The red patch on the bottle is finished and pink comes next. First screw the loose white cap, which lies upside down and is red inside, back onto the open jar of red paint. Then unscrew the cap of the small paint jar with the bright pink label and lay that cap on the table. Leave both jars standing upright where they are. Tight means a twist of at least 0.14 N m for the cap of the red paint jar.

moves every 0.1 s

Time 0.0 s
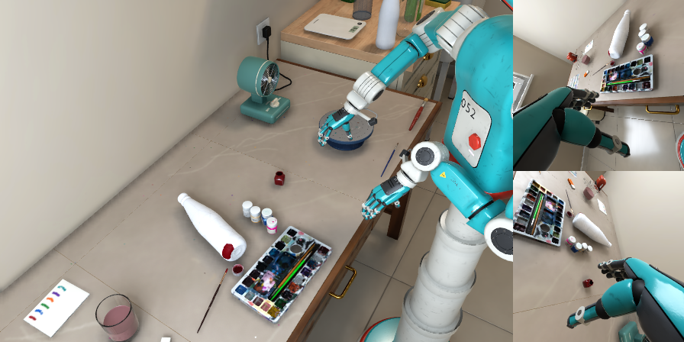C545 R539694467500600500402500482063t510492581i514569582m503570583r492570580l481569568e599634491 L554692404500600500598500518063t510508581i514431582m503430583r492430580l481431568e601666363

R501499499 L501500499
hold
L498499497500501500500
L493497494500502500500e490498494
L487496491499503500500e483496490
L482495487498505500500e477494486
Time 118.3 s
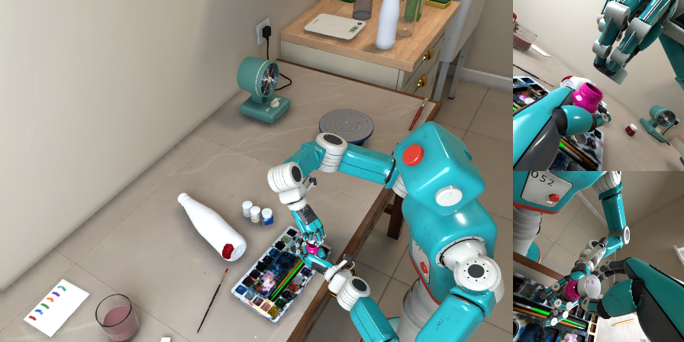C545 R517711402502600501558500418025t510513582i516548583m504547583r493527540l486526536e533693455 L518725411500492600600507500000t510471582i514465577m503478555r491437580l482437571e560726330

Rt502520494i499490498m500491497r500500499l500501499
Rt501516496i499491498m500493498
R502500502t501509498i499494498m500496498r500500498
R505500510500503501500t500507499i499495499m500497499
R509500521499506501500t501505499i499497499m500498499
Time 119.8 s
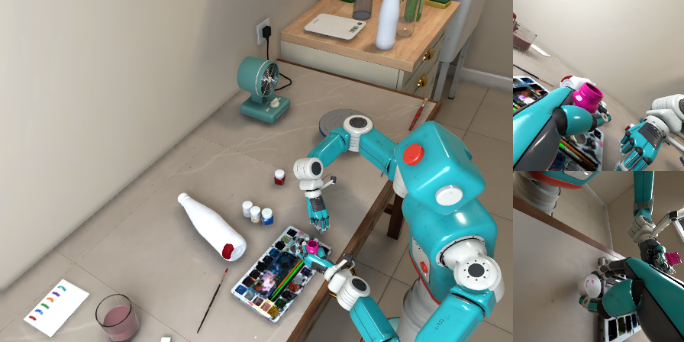C545 R527744436498600499526500404024t510514582i516548583m504547583r494528537l486527534e559707488 L518725411500492600600507500000t510471582i514465577m503478555r491437580l482437571e560726330

R502513499t501507499i499496500m501498500
R501507499t500505499i500497499r500499501l500500501
Rt500504499m500498499r500499502
Ri500497499m500498499r500499503l500499502
Rt500506499i499496500
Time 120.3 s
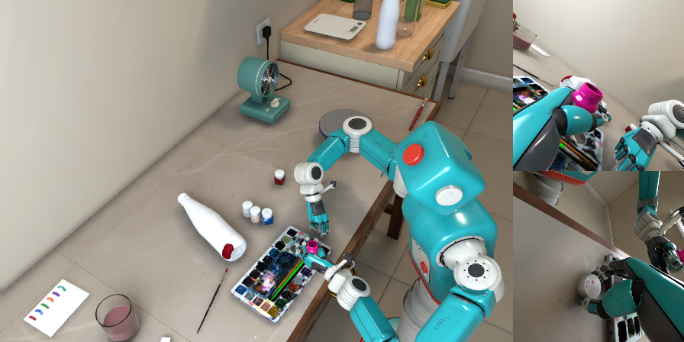C545 R527747436498600500526500404025t510512582i516548582m504547583r494527540l486527536e559707488 L518725411500492600600507500000t510471582i514465577m503478555r491437580l482437571e560726330

Rt501512498i499494499m500495499
Rt502520495i499490498m500491498r500500499
Rt503524492i499487497m500489496l500501499
Rt502520494i499489498m500491497r500500498
R501499499t501514496i498492498m499494497
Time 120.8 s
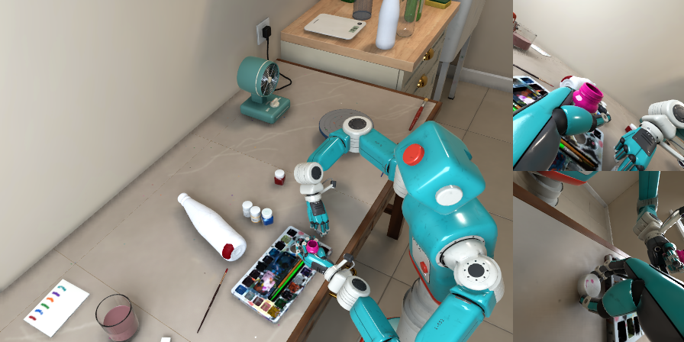C545 R527746436498600500526500404023t510514582i517548583m505547583r494527539l486527535e559707488 L518725411500492600600507500000t510471582i514465577m503478555r491437580l482437571e560726330

Rt501511498i498494499m499495499l500501499
Rt501508499i499495499m500497499r500501499
Rt501506499i500496499m500498499
Rt501505499i500497499m500498499r500500501l501499501
Rt500503500i500498500m500499500r500500501l500499500
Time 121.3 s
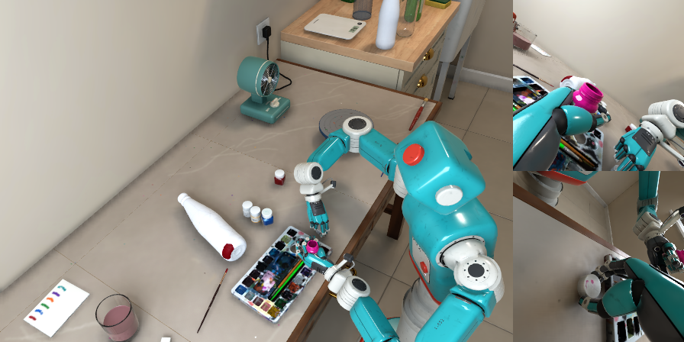C545 R527746436498600500526500404025t510513582i516548583m504547582r494528538l486527535e559707488 L518725411500492600600507500000t510471582i514465577m503478555r491437580l482437571e560726330

Rt500501500i499500500m500500501l499500500
Rt500498500i499502500m500502500r500500499l500501500
Rt500496500i499504500m500504500l500501500
Rt500493500i500507500m500508500r500499501l501500501
Rt500495500i500505500m500506500r500500502l500500501
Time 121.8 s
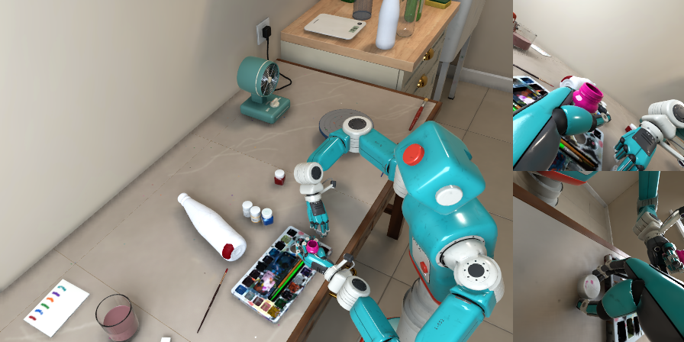C545 R527746436498600500526500404036t510508582i515554583m504553583r494527539l486528535e559707488 L518725411500492600600507500000t510471582i514465577m503478555r491437580l482437571e560726330

Rt500498500r500500503l501498502
Rr500500502l500499502
Rr500499503l500499502
Rl500499502
Rr500500502
hold
Rl500500501
R501496499
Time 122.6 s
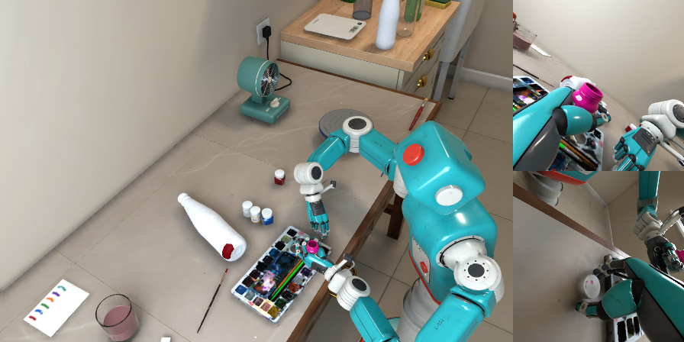C545 R527746436498600500526500404038t510507582i515555583m504555583r494527543l486525539e559707488 L518725411500492600600507500000t510471582i514465577m503478555r491437580l482437571e560726330

R501491499
R501481497
R500467495
R499454492
R498444489
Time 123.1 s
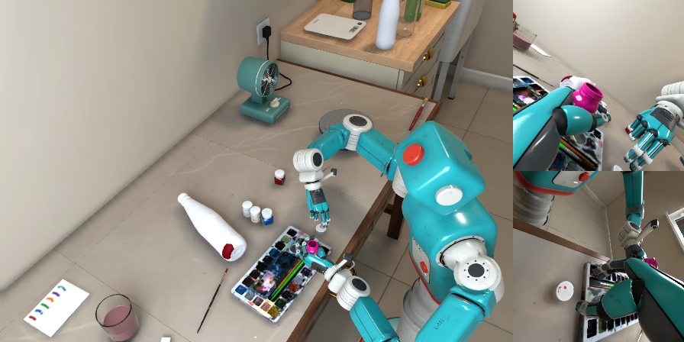C545 R526730434498600500527500404038t510507582i515555583m504555583r494527543l486526539e557705487 L518725411500492600600507500000t510471582i514465577m503478555r491437580l482437571e560726330

R497442486500502499500
R497446484500506499500
R496459480500515500500e485481486
R494475475499527500500e491484490
R492488470499536500500e492486490
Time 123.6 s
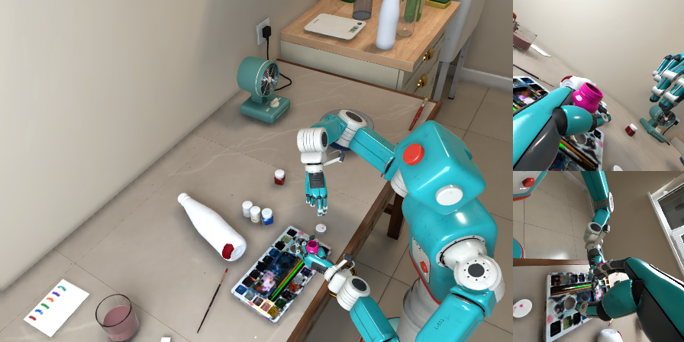C545 R523709423499600500498500400038t510507582i515555583m504555583r494527543l486526539e550696481 L518724411500492600600507500000t510471582i514465577m503478555r491437580l482437571e560726330

R491495468499541500500
R491498467499543500500
R491498466499543499500
R492500469499540499500
R493504474499534500500
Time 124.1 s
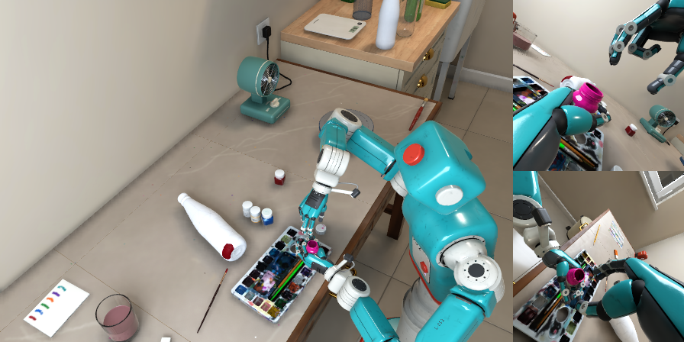C545 R519709407500600501431500428038t510507582i515555583m504555583r494527543l486526539e544687472 L518725411500492600600507500000t510471582i514465577m503478555r491437580l482437571e560726330

R496508481499525500500e491488480
R499511490499513500500
R501509497
R501505500
hold
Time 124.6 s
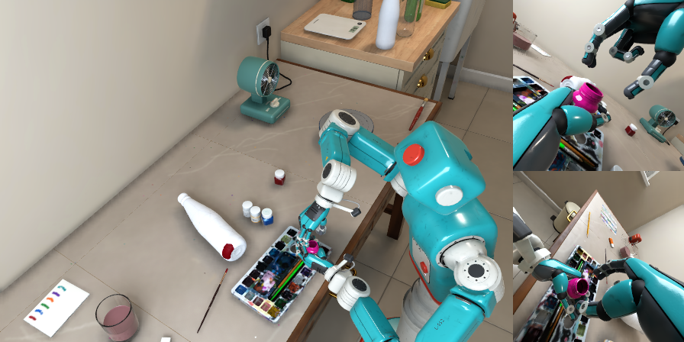C545 R518713403500600500420500440038t510507582i515555583m504555583r494527543l486526539e542684466 L518725411500492600600507500000t510471582i514465577m503478555r491437580l482437571e560726330

hold
R502499500500501500500
hold
R501499500500500500500
R501501500t501505500i500498500m500497500
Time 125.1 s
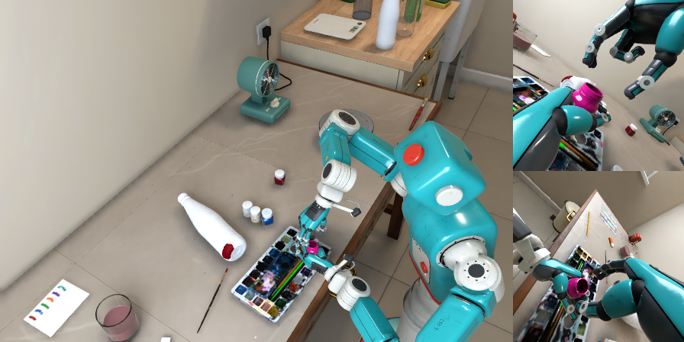C545 R518713403500600500419500441038t510507582i515555583m504555583r494527543l486526539e542684466 L518725411500492600600507500000t510471582i514465577m503478555r491437580l482437571e560726330

R501503500t502523495i500489499m500488497r500500499l500500499
R501505500t501510499i500495500m500494499r499500500
R500507499501500499500t500496500i501500500m500501500l501500500
R500508499r500500501l500500501
R500509499
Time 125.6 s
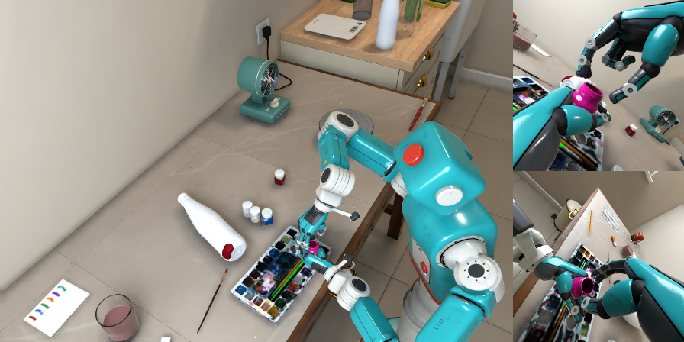C545 R517716403501600501419501441030t510511582i516552583m504552582r493527543l486526539e541686466 L518725411500492600600507500000t510471582i514465577m503478555r491437580l482437571e560726330

R501508500500500499500
R501506500m500501500
R501503500
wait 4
R501500500
hold
hold
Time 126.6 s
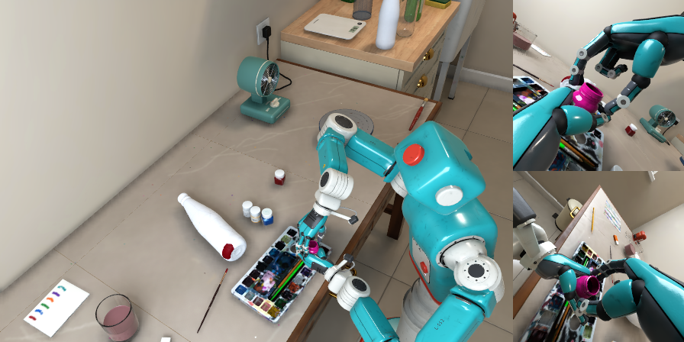C545 R517719403502600501419502441034t510509582i516552583m504553582r494527544l486526540e540687466 L518725411500492600600507500000t510471582i514465577m503478555r491437580l482437571e560726330

hold
Rt500505500i500494500m500495500
hold
Rt500505500m500495500
Rt500505500i500497500m500495500
Rt500507499i499496499m500497499l501500499
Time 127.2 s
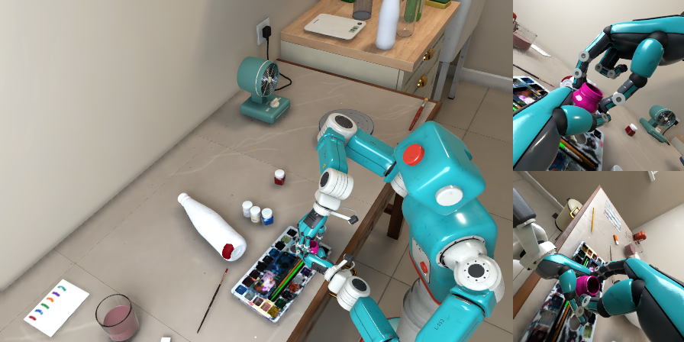C545 R517719403502600501419502441021t510515582i516547583m504546583r494527544l486526540e540687466 L518725411500492600600507500000t510471582i514465577m503478555r491437580l482437571e560726330

Rt502522492i498487496m500490496r500500498l501500498
Rt503526488i498485495m500489495
Rt502524489
Rt502524490i498484495m499488496r500500498l500500498
Rt501521491i498485495m499489496
Rt501516494i498489497m500493498r500500498
Rt500512497i498492498m501496499r500500498l500500498
Rt500508498i498494499m501498500
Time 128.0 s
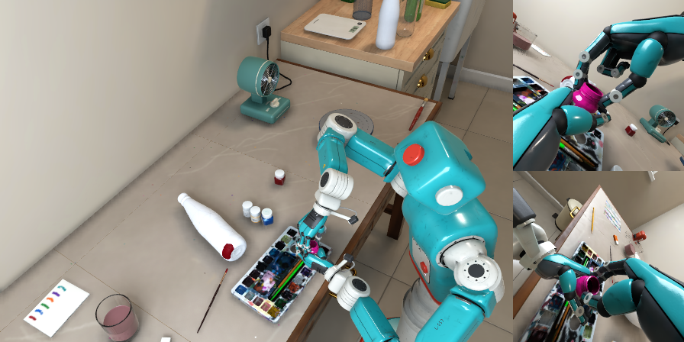C545 R517719403502600500419502441018t510517582i516545583m504544582r494527539l486526536e540687466 L518725411500492600600507500000t510471582i514465577m503478555r491437580l482437571e560726330

Rt500505499i499495499m500499500r500500498l500501499 Lt501493497i500490502m500497510
Rt500504499i499496499m500499500r499501499 Lt500516501i499486501m500490514
Rt500503499m500500499r499501500l500501501 Lt500538498i499481503m500489514
Rt500502499i499497499r500500502 Lt501540497i497479502m500486513
Rt500502500i500498500l500500502 Lt500526497i499479500m500483511
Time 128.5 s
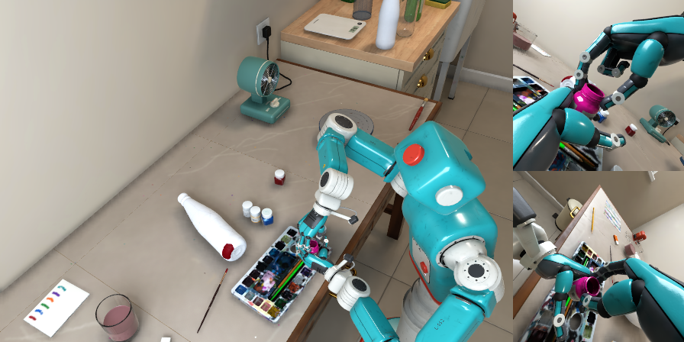C545 R517719403502600501419502441019t510516582i516545583m504545582r493527539l486527536e540687466 L518725411500492600600507500033t511499583i512446580m503467571r491437580l482437571e560726330

Rt501508499i499496499m500498500 Lt499505499i501490501m500482509
Rt502516496i499492498m500495499 Lt499494501i502497502m500480506
Rt503524491i498487496m499490497r500501499l500500499 Lt499492501i502502503m500483504
Rt502519493i499489496m499492497r500500498 Li501502502m500488503
Rt502513496i499492497m500495498
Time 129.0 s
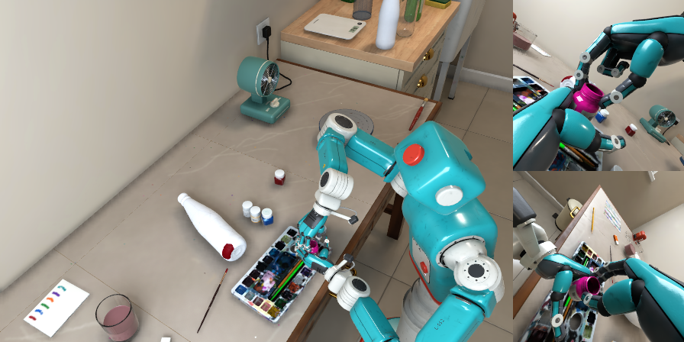C545 R517719403502600501419502441017t510518582i516544583m503544582r494527539l486527536e540687466 L518725411500492600600507500053t510500582i514436582m503438583r491437580l482437571e560726330

Rt501509498i499494498m500497499r500500498l500501499
Rt501506498i499495499m501499499l500501499 Li500501500
Rt501505499i499496500m500499500
R502498501t501503499i499497499m501500500r500500501l501500500
R502496503i499497499m500499500r500500502l501499501
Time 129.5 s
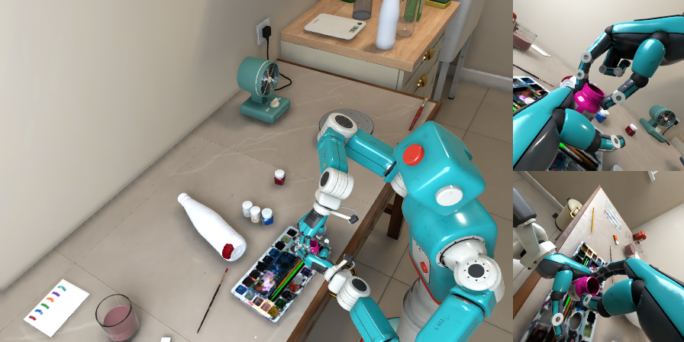C545 R517718403502600501419502441019t510516582i516545583m504545582r494527538l486527535e541687466 L518725411500492600600507500053t510500582i514437582m503437583r491437580l482437571e560726330

R502491505m500499500
R501483507t501507499m500498500r500500502l500499501
R501480506t501513497i499493499m500496499r500500501
R502482504t502520494i499489497m500492497r500500499
R502488502t502518494l500501499
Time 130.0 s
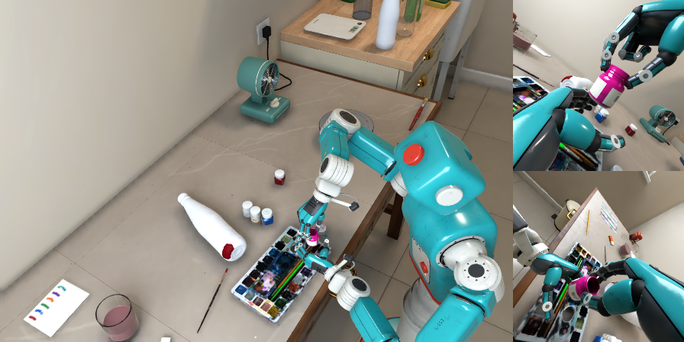C545 R517711406502600500419502441017t510518582i516545583m504545583r494527540l486526536e543685468 L518725411500492600600507500053t510500582i514437582m503437583r491437580l482437571e560726330

R501494501t502513496i499491497m499494497
R501498500t501509497i498493498m499496498r499500498
Rt501506498i498495498m500498499l500500499
Rt501505499i499496499m500499500r500501499
R498500505t501504499i500497499m501500500r500500501l500500501
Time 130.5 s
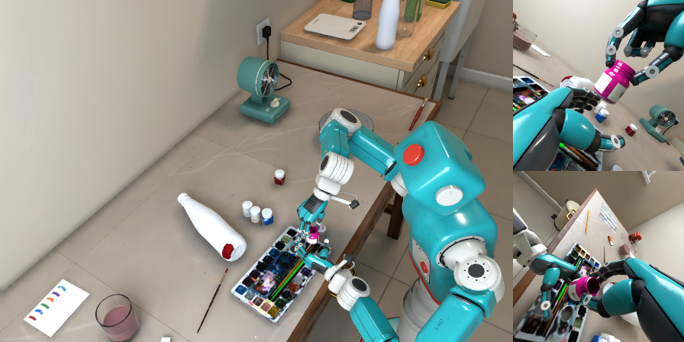C545 R517710406502600501419502441018t510516582i516545583m504545582r493527538l486527535e543685468 L518725411500492600600507500053t510500582i514437582m503437583r491437580l482437571e560726330

R492500514t501509498i500495499m500498499
R483500527499500500500t501514496i499493498m500495498l501500500
R474499541497500501500t502516495i499491498m500494498r500501499l500500499
R470502549497500501500t502516495m500494498e514516522
R470507549498500501500e512514517
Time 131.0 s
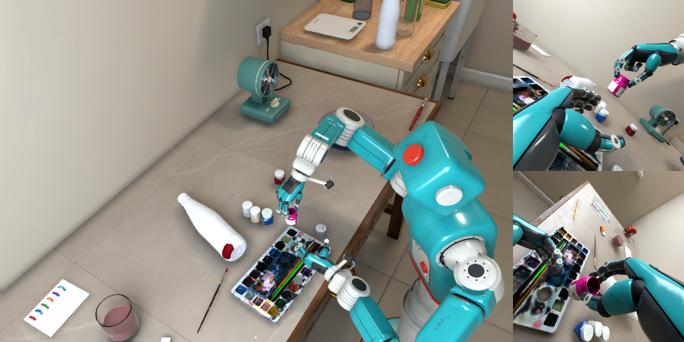C545 R506710422502600497419500441017t510517582i517545583m504545582r493528538l486527535e547691477 L518725411500492600600507500053t510500582i514437582m503437583r491437580l482437571e560726330

R474516542498500501500t502513496r500500499l500500499
R480528534t501509498i498493498m500497499
R485536525t501507499i498495499m500498500
R489539517t501505499i498496499m500499500r500500501l501500501
R494538510t501504499i499497499
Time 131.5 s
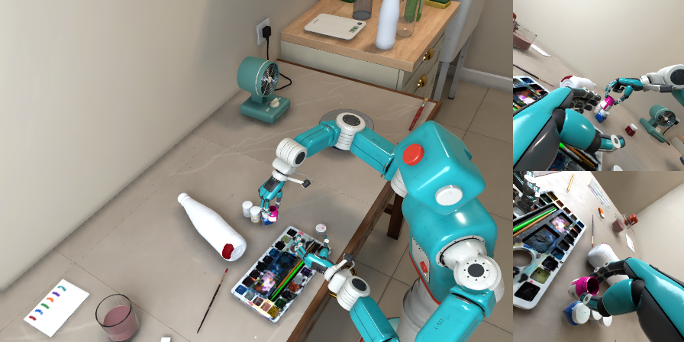C545 R494728439501600495419498441019t510516582i516545583m504545582r493528538l486527534e551699482 L518725411500492600600507500053t510500582i514437582m503437583r491437580l482437571e560726330

R498534505t501503499m499500500r500499502l501500502
R501527501t501502499i500497499r500499502l500499502
R501520499t501506499i500496499m500499500r500499502
R501513499t501512497i499494498m500496498r500500501
R501508499t502519494i499490497m500492497r500501499l500500499
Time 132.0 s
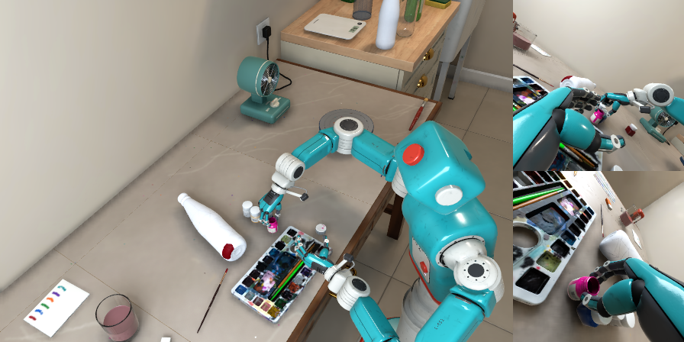C545 R494740439501600495419498441018t511517582i516545583m504545582r494527540l486526536e551704483 L518725411500492600600507500053t510500582i514437582m503437583r491437580l482437571e560726330

R502504499t502522492i498488496m500491496
Rt502520493m500492497r500500498
Rt501518494r500500498l500501499
Rt501515495i498490497m500494498
Rt501511497i499492498m500496499l500501499
Rt501508498i499494499m500498500r500501499
Rt500505499i500496499m500499500
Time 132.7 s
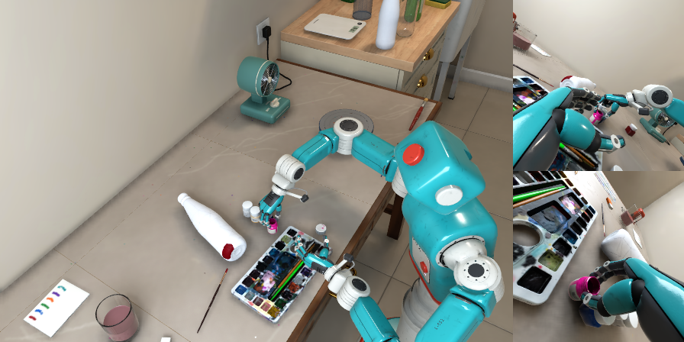C545 R494740439501600495419498441018t511517582i516545583m504545582r494528537l485527534e551704483 L518725411500492600600507500053t510500582i514437582m503437583r491437580l482437571e560726330

Rt500502500i500498500r500500501
Rt500499500i500501500m500500499r500499501
Rt500497500i499503500m500503500
Rt500496500i499505500m500505500
Rt500493500i499507500m500508501r500499502l500500502
Rt500495500i500505500m500505500r500498502l500499503
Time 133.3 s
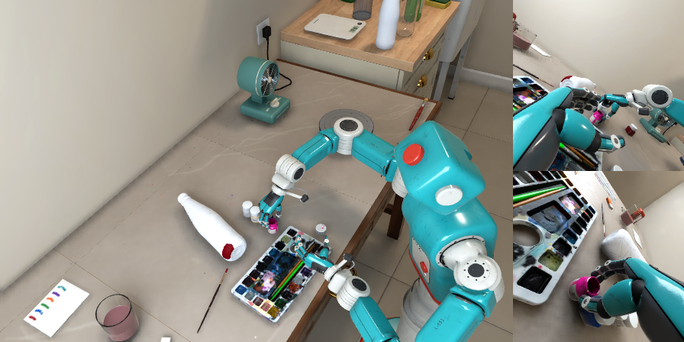C545 R494740439501600495419498441028t510512582i515550583m504550582r494527538l485527534e551704483 L518725411500492600600507500053t510500582i514437582m503437583r491437580l482437571e560726330

Rr500499504l500499502
Rr500500504l500499503
Rl501499502
Rl501499502
hold
Rl500500501
hold
R501498499
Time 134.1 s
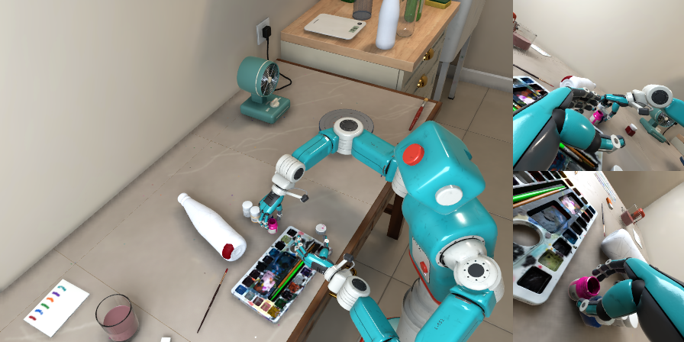C545 R494740439501600495419498441034t510509582i516553583m504552582r494526543l486526539e551704483 L518725411500492600600507500053t510500582i514437582m503437583r491437580l482437571e560726330

R501494499
R502487499
R506477498
R510467497
R516456494e502485499
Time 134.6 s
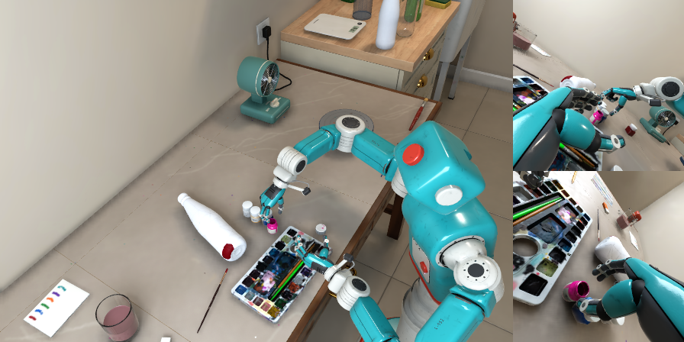C545 R496731439501600495419498441034t510509582i516553583m504552582r494526543l486526539e552702484 L518725411500492600600507500053t510500582i514437582m503437583r491437580l482437571e560726330

R521450492e504482500
R521457493
R516470495
R508484497
hold
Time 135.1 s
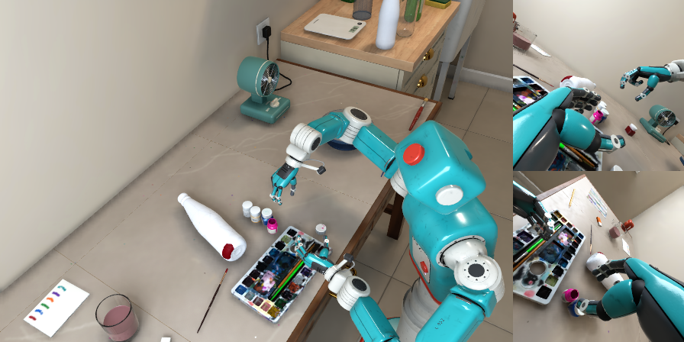C545 R503713437501600495419498441034t510509582i516553583m504552582r494526543l486526539e554696484 L518725411500492600600507500053t510500582i514437582m503437583r491437580l482437571e560726330

hold
hold
hold
hold
hold
